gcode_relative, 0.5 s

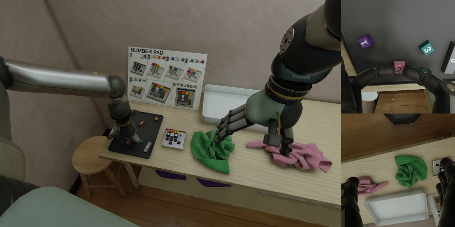R 396 -75 1130, 0 0 -100, 0 100 0, 126, tips 0 -75 145, 23 74 147, 0 74 147, -23 74 147. L 437 352 827, 0 6 -100, -6 -100 -6, 9, tips 0 16 129, 23 -92 138, 0 -11 131, -23 -92 138. Base. Camera 129 30 1457, 63 24 -74, 35 -93 0

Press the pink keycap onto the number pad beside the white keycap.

T1 G91 G1 X0.4 Y-0.3 Z-0.2
T2 G91 G1 X46.9 Y-95.4 Z36.9 A0.1 B0.0 C6.6 S0.0
